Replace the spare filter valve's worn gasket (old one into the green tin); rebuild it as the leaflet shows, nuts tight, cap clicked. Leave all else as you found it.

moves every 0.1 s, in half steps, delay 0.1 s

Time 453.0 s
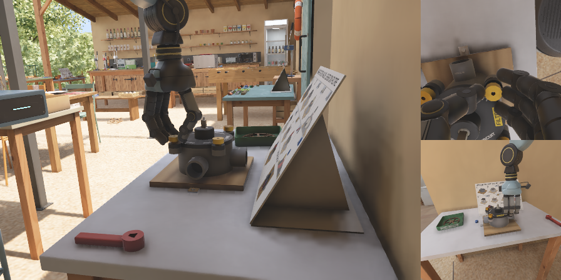C513 R477542451500600500416500554023t500480675i530516677m500526678r470517677e404390417

R498498499501608498500t500511496i500497499r500497499
R497498498501608498500m500489498
R497498501500608500500t500510497m500489497
R497500501500610500500m500488497r500499500
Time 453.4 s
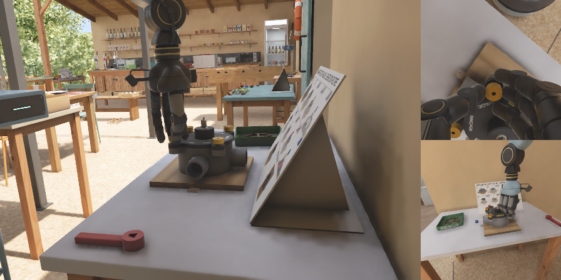C513 R476543451500600500486500599022t500481675i530513676m500526679r470513676e403386429

R497498501500610500500i500499500
R498498503500608500500
R499500502500608500500
R499500502500608500500
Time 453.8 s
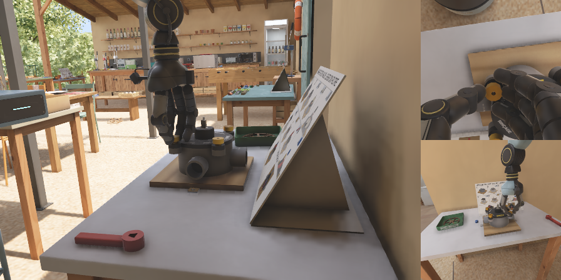C513 R475543451500600500550500586022t500481675i530512676m500526679r470513676e403384436

R501500503500608500500
R501500503500608500500
R501498503500608500500
R501500503500608500500
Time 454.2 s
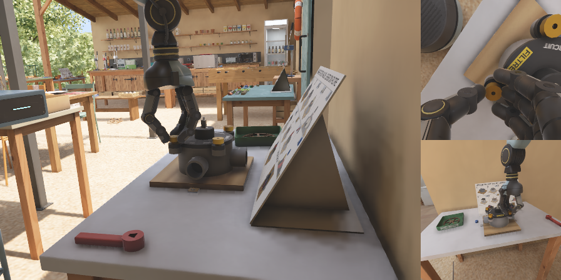C513 R475542452500600500596500528022t500480675i530512676m500526679r470513676e402383445

R502500504500610500500
R502500504500610500500e499502553
R503500502500608500500
R503500502500608500500
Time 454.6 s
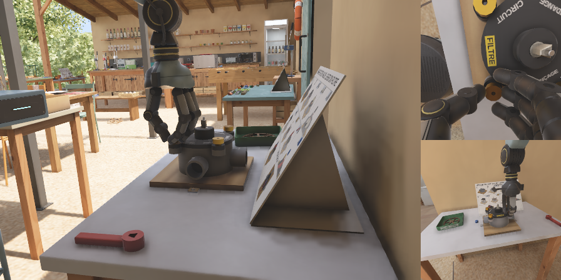C513 R475543452500600500588500453022t500480675i530512676m500526679r470513676e402383455

R503500499500608500500
R503500499500608500500
R503500499500608500500t500511496i500499500m500487496r500499500
R503500499500608500500
